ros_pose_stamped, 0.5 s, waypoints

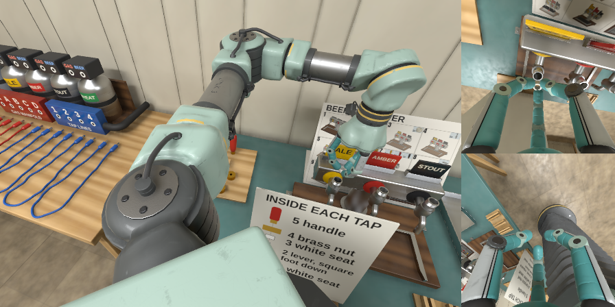R 396 -260 370, 0 0 -100, -99 14 0, 24, tips 0 -20 147, 17 10 147, -17 10 146. L 467 303 256, -1 0 -100, 100 4 -1, 11, tips 0 12 146, 12 -7 146, -12 -6 147. Base. Head 67 44. Camera 59 75 668, 28 66 -70, 92 -40 0
right_pose: {position: {x: 0.3958, y: -0.2599, z: 0.3701}, orientation: {x: 0.654, y: -0.757, z: -0.001, w: 0.002}}
right_gripper: {position: 0.0236}
right_thumb: {thumb_x: 0.0000, thumb_y: -0.0200, thumb_z: 0.1469}
right_index: {index_x: 0.0170, index_y: 0.0103, index_z: 0.1465}
right_middle: {middle_x: -0.0170, middle_y: 0.0096, middle_z: 0.1464}
left_pose: {position: {x: 0.4671, y: 0.3033, z: 0.2560}, orientation: {x: -0.694, y: -0.720, z: 0.001, w: 0.003}}
left_gripper: {position: 0.0108}
left_thumb: {thumb_x: 0.0000, thumb_y: 0.0124, thumb_z: 0.1464}
left_index: {index_x: 0.0124, index_y: -0.0072, index_z: 0.1460}
left_middle: {middle_x: -0.0117, middle_y: -0.0064, middle_z: 0.1470}
base: {forward: 0.0000, left: 0.0000, turn_left: 0.000}
head: {pan: 1.162, tilt: 0.770}

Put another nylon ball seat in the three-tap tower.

right_pose: {position: {x: 0.3952, y: -0.2590, z: 0.3705}, orientation: {x: 0.654, y: -0.757, z: -0.001, w: 0.002}}
right_gripper: {position: 0.0233}
right_thumb: {thumb_x: 0.0000, thumb_y: -0.0202, thumb_z: 0.1469}
right_index: {index_x: 0.0163, index_y: 0.0099, index_z: 0.1463}
right_middle: {middle_x: -0.0169, middle_y: 0.0097, middle_z: 0.1464}
left_pose: {position: {x: 0.4677, y: 0.3018, z: 0.2415}, orientation: {x: -0.694, y: -0.720, z: 0.001, w: 0.000}}
left_gripper: {position: 0.0000}
left_thumb: {thumb_x: 0.0000, thumb_y: 0.0054, thumb_z: 0.1425}
left_index: {index_x: 0.0037, index_y: -0.0022, index_z: 0.1415}
left_middle: {middle_x: -0.0023, middle_y: -0.0008, middle_z: 0.1423}
base: {forward: 0.0000, left: 0.0000, turn_left: -0.001}
head: {pan: 1.160, tilt: 0.770}
